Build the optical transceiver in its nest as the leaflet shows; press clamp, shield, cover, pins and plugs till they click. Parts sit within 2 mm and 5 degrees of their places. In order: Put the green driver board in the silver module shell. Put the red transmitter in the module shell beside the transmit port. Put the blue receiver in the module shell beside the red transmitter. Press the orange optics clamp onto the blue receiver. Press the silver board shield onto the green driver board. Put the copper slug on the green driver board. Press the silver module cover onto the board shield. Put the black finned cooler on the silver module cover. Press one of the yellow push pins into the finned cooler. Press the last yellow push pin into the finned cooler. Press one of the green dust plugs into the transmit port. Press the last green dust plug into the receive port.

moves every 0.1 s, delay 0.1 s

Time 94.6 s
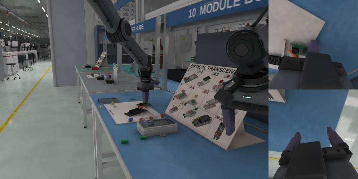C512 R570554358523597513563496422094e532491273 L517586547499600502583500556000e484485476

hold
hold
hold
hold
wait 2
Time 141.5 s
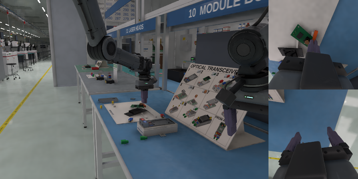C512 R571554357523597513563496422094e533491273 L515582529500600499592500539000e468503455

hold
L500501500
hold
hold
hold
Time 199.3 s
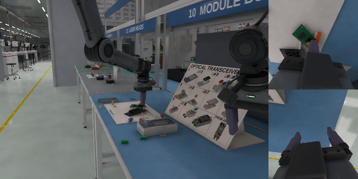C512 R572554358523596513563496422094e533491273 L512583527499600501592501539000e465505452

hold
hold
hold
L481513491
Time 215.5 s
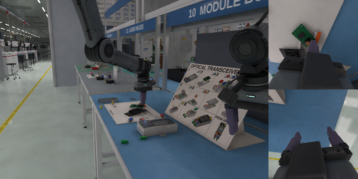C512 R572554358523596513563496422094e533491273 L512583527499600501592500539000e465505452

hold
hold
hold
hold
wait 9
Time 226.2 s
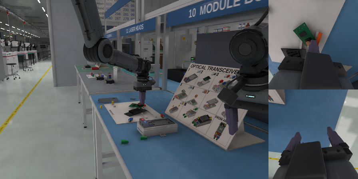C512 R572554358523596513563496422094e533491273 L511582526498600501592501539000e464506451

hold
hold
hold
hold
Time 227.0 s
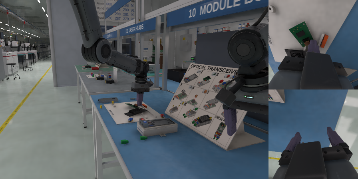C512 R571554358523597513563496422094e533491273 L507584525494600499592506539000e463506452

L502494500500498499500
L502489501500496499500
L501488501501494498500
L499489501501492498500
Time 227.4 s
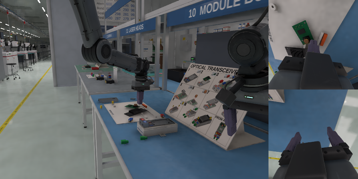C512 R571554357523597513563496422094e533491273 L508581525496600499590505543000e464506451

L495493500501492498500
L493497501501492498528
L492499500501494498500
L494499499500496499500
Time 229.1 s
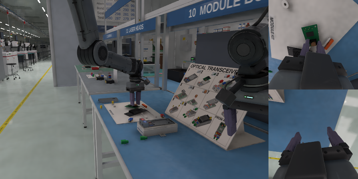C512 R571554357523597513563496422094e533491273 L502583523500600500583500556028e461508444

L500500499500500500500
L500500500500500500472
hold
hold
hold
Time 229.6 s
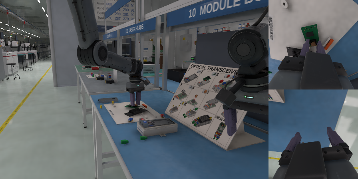C512 R571554357523597513563496422094e533491273 L502583523500600501583499556028e461508444

L500500500
hold
hold
hold
L500495500
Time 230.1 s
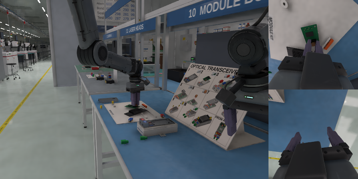C512 R571554357523597513563496422094e533491273 L502583523500600501583499556016e461508444

L498489499500499500500
L489488495500492500500
L479489491500484500500
L471494487499477500500
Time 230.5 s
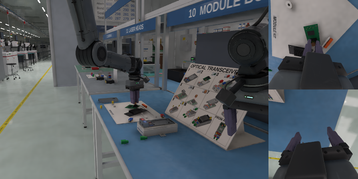C512 R571554358523597513563496422094e533491273 L500579522501600501580499560016e460509442

L467499485499472500500
L467501485500470501500
L469502486500471501500
L474506489500475500500
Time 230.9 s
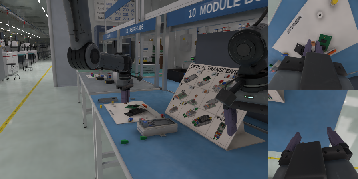C512 R571554357523597513563496422094e533491273 L485578515500600500545499589016e454511430

L480511492500480500500
L489515495500488501500
L496517498500494501500
L500513500500497500500
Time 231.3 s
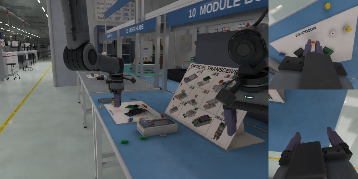C512 R571554357523597513563496422094e533491273 L477582512500600500521500598016e454511427

L501508500
hold
L500501501
hold
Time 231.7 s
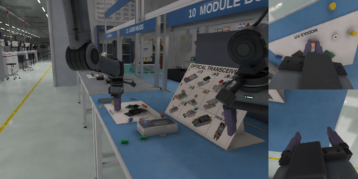C512 R571554357523597513563496422094e533491273 L477586512500600500519500598016e456511427

hold
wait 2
L500499500500500500514
hold
L500500500
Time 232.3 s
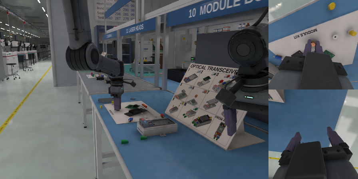C512 R571554357523597513563496422094e533491273 L477586512500600500519500598016e456511427

hold
hold
hold
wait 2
L500493500
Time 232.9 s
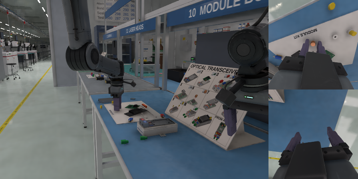C512 R571554357523597513563496422094e533491273 L477586512500600500519500598030e456511427

L500485500500502500500
L501480501501512499500
L502477501501522498510
L506477502501529498500
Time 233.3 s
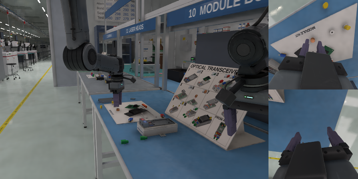C512 R571554357523597513563496422094e533491273 L478578512502600501536498593030e453511426

L510480504501532498500
L513484506502534498500
L515488507502534498500
L516492507502534498500
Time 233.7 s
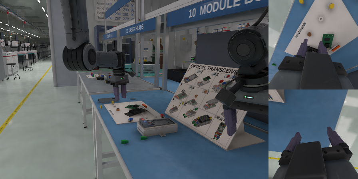C512 R571554357523597513563496422094e533491273 L483570515505600502577494564040e455511427

L517495507503533498500
L518498507504533498500
L518500508504533499500
L518501508504533499500
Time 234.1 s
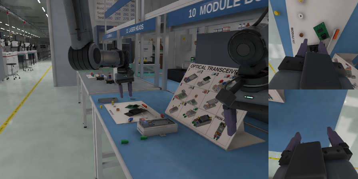C512 R571554357523597513563496422094e533491273 L491569518509600504598491517040e458510430

L519503508504533499500
L519507508505533499500
L517510508505532498500e500498516
L512514506504527499500
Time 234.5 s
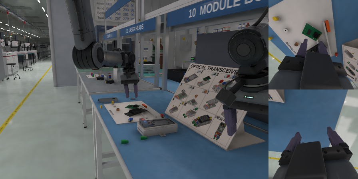C512 R571554357523597513563496422094e533491273 L498571521512599505596490472040e459510434

L507516504503521499500
L504515501502513499500
L501511500501506499500
L500506499
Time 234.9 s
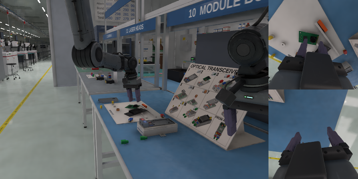C512 R571554357523597513563496422094e533491273 L501578523515599506584491447040e457509440

L500502500
hold
hold
hold
L500503501
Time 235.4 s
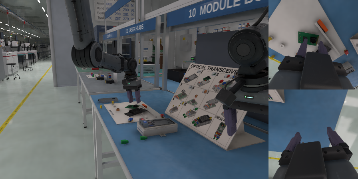C512 R571554357523597513563496422094e533491273 L501579522515599506584490446040e457509440

L501506501
L502510501
L502512501
L502509501
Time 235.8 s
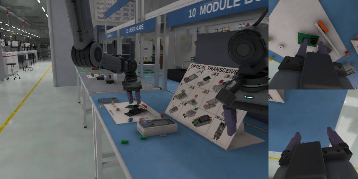C512 R571554357523597513563496422094e533491273 L502582523515599506584490446040e456509442

L501505500
L500503500
hold
hold
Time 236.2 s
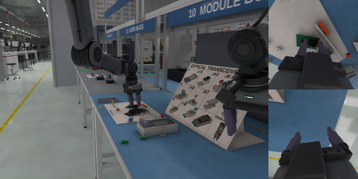C512 R571554357523597513563496422094e533491273 L502584523515599506584490447040e456509443

L500500500500501500460
hold
L500500500500500500500
hold
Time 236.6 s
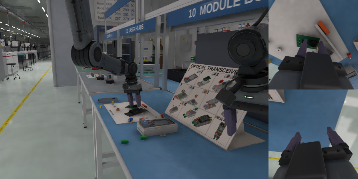C512 R571554357523597513563496422094e533491273 L502584523515599506584490446029e456509443

hold
hold
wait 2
L500493500
L501484498500499500500
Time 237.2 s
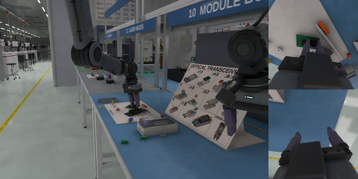C512 R571554357523597513563496422094e533491273 L502584523515599505584490446024e456509442

L504472492499496501500
L508465483498492501500
L516472467497487502500
L522484453497483503500
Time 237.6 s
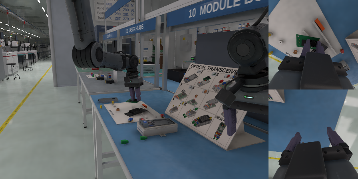C512 R571554358523597513563496422094e533491273 L505571518514599505588490454024e459510433

L524494446497481503500
L524499445497480502500
L525501446496480502500
L525501446496479503500
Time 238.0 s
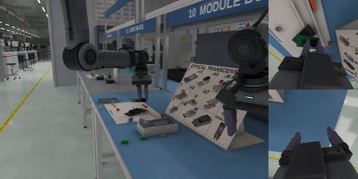C512 R571554357523597513563496422094e533491273 L515569494508600504598493482024e452511423

L525500447497479503500
L524500446498480503500
L524501446498481503500
L524501448498483502500
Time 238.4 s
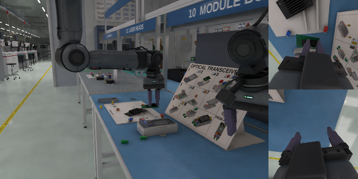C512 R571554357523597513563496422094e533491273 L526569471502600502599497513024e447511424

L521503455499487502500
L516506464499491502500
L510508479499494501500
L505509490
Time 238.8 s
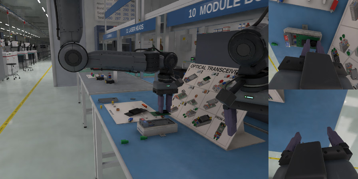C512 R571554357523597513563496422094e533491273 L534571454499600501595501530024e448511426

L502509497500499500500
L500508499
L500505500
L500504500
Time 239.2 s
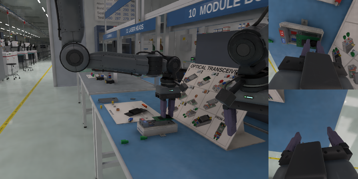C512 R571554357523597513563496422094e533491273 L535575451499600501594501533024e450511426

L500503500
hold
hold
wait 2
L500500501500500499500
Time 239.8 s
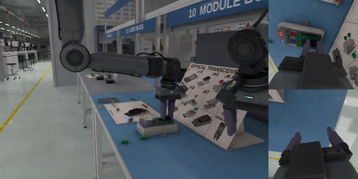C512 R571554357523597513563496422094e533491273 L535576451499600501594501533024e450511425

L500501502
L500501502
L501500502
L501500502
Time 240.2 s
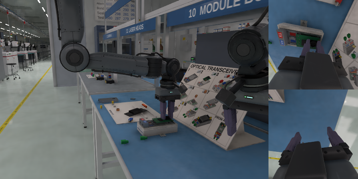C512 R571554357523597513563496422094e533491273 L535576452500600501594500533024e450511425

L500502501
L500504500
L500504499
L500504500
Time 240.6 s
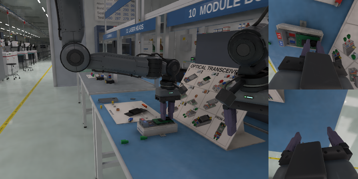C512 R571554357523597513563496422094e533491273 L536577452500600501594500533024e450511425

L500504500
L500503500
hold
hold
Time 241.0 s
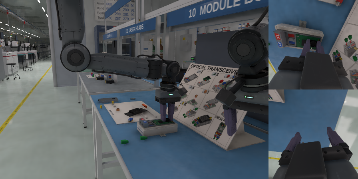C512 R571554357523597513563496422094e533491273 L536578452500600501594500533024e450511425

hold
L500500500500500500510
L500500500500500499507
hold
L500500500500500500500
hold
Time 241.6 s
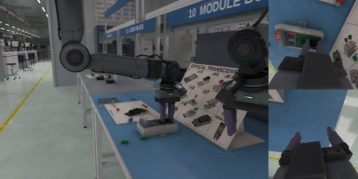C512 R571554357523597513563496422094e533491273 L535578452501600501594499533034e450511424

hold
hold
hold
L500494500
L500486502
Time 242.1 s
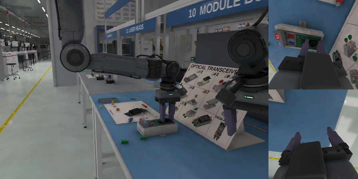C512 R571554357523597513563496422094e533491273 L535578452500600501594500533031e450511424

L500479514500502500500
L500477528500504500500
L501484543500507500500
L502493553499508501500
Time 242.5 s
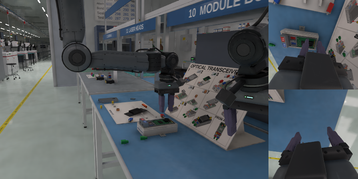C512 R571554357523597513563496422094e533491273 L535569464501600501596499527031e452511427

L502502556499508501500
L501509553500508500500
L500519538500506500500
L500525522500504500500
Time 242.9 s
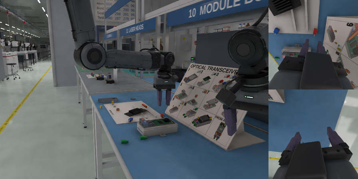C512 R571554358523596513563496422094e533491273 L536572484500600500599500517031e461510432

L500522509
L499514503501501500500
L499507501
hold
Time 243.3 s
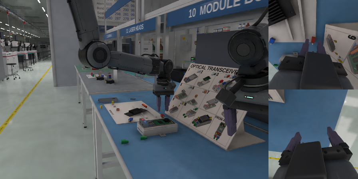C512 R571554357523597513563496422094e533491273 L536580488500600500599500514031e464509435

hold
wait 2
L500503499
L501506499500499501500
L501510500500499502500
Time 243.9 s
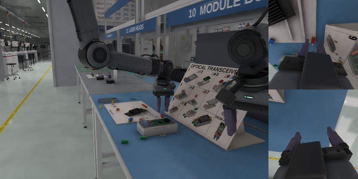C512 R571554358523597513563496422094e533491273 L536580488500600500599500514031e464509435

L501511501500499503500
L500509500
L500505499
hold
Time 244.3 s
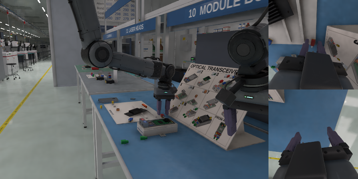C512 R571554358523597513563496422094e533491273 L536585488496600500599504515031e466508437

L500501500
L500500500500500500469
L500500500
hold
hold
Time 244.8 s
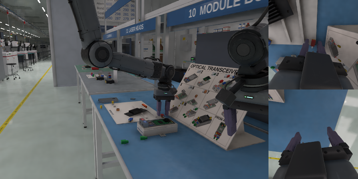C512 R571554357523597513563496422094e533491273 L536585488496600500599504515031e466508437

hold
hold
hold
hold
L500493500
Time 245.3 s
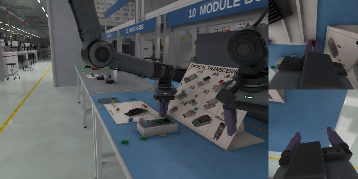C512 R571554357523597513563496422094e533491273 L536585488496600500599504515013e466508437

L500484499500502500500
L497473496499511500500
L494466490499520499500
L490470481499527499500
